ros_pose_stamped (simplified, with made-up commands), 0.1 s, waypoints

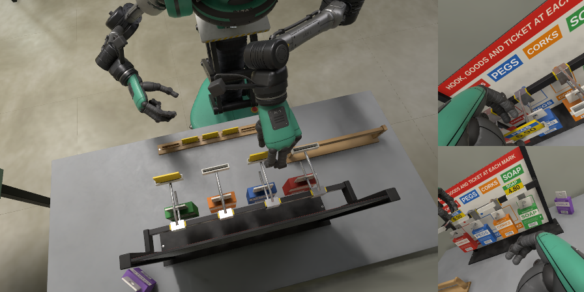R 414 -281 987, 23 87 -44, 96 -27 -3, 51, tips 15 14 124, 24 80 125, 7 79 125, -10 40 66, -22 40 59. L 649 -75 1070, 6 -1 -100, -99 -12 -5, 33, tips 15 -23 124, 24 -71 126, 6 -71 125, -10 -40 66, -21 -40 59. Base. Camera 832 -211 1605, -38 5 -92, 21 98 -3
right_pose: {position: {x: 0.4143, y: -0.2808, z: 0.9873}, orientation: {x: -0.683, y: -0.505, z: -0.412, w: 0.329}}
right_gripper: {position: 0.0507}
right_thumb: {thumb_x: 0.0146, thumb_y: 0.0138, thumb_z: 0.1240}
right_index: {index_x: 0.0241, index_y: 0.0795, index_z: 0.1254}
right_middle: {middle_x: 0.0068, middle_y: 0.0794, middle_z: 0.1251}
right_ring: {ring_x: -0.0097, ring_y: 0.0400, ring_z: 0.0656}
right_little: {little_x: -0.0218, little_y: 0.0395, little_z: 0.0593}
left_pose: {position: {x: 0.6488, y: -0.0747, z: 1.0699}, orientation: {x: -0.749, y: 0.662, z: -0.024, w: 0.016}}
left_gripper: {position: 0.0332}
left_thumb: {thumb_x: 0.0151, thumb_y: -0.0227, thumb_z: 0.1245}
left_index: {index_x: 0.0241, index_y: -0.0708, index_z: 0.1256}
left_middle: {middle_x: 0.0063, middle_y: -0.0710, middle_z: 0.1253}
left_ring: {ring_x: -0.0098, ring_y: -0.0400, ring_z: 0.0659}
left_little: {little_x: -0.0212, little_y: -0.0396, little_z: 0.0593}
base: {forward: 0.0000, left: 0.0000, turn_left: 0.000}

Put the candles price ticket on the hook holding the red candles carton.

right_pose: {position: {x: 0.4146, y: -0.3138, z: 0.9875}, orientation: {x: -0.682, y: -0.510, z: -0.411, w: 0.327}}
right_thumb: {thumb_x: 0.0148, thumb_y: 0.0139, thumb_z: 0.1239}
right_index: {index_x: 0.0240, index_y: 0.0799, index_z: 0.1250}
right_middle: {middle_x: 0.0068, middle_y: 0.0795, middle_z: 0.1251}
right_ring: {ring_x: -0.0098, ring_y: 0.0400, ring_z: 0.0657}
right_little: {little_x: -0.0217, little_y: 0.0395, little_z: 0.0593}
left_pose: {position: {x: 0.6436, y: -0.0747, z: 1.0898}, orientation: {x: -0.749, y: 0.662, z: -0.024, w: 0.016}}
left_gripper: {position: 0.0358}
left_thumb: {thumb_x: 0.0152, thumb_y: -0.0213, thumb_z: 0.1244}
left_index: {index_x: 0.0241, index_y: -0.0719, index_z: 0.1256}
left_middle: {middle_x: 0.0063, middle_y: -0.0720, middle_z: 0.1253}
left_ring: {ring_x: -0.0099, ring_y: -0.0404, ring_z: 0.0655}
left_little: {little_x: -0.0209, little_y: -0.0396, little_z: 0.0594}
base: {forward: 0.0000, left: 0.0008, turn_left: 0.000}
